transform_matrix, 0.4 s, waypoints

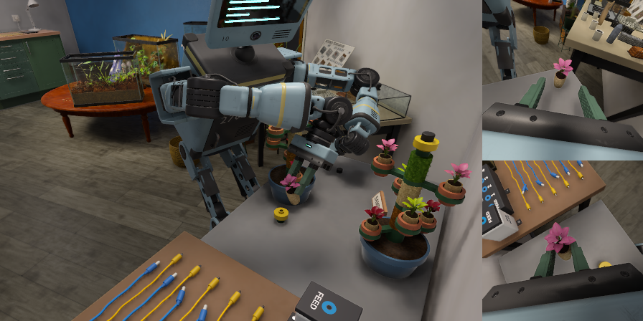R 589 -184 946, 1 -57 -82, -100 0 -1, 29. L 292 309 785, -85 25 -47, 28 96 0, 63. Base. Camera 1002 -637 1373, -71 50 -50, 59 81 -2
right matrix: -0.006 -1.000 0.012 0.589 -0.823 -0.002 -0.568 -0.184 0.568 -0.014 -0.823 0.946; gripper: 0.029
left matrix: -0.449 0.275 -0.850 0.292 0.125 0.961 0.245 0.309 0.885 0.004 -0.466 0.785; gripper: 0.063
base: 0.000 0.000 0.000

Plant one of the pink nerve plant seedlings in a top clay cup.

right matrix: -0.353 -0.906 -0.232 0.534 -0.742 0.422 -0.521 -0.170 0.570 -0.012 -0.822 0.982; gripper: 0.030
left matrix: -0.451 0.275 -0.849 0.292 0.125 0.962 0.245 0.309 0.884 0.004 -0.468 0.786
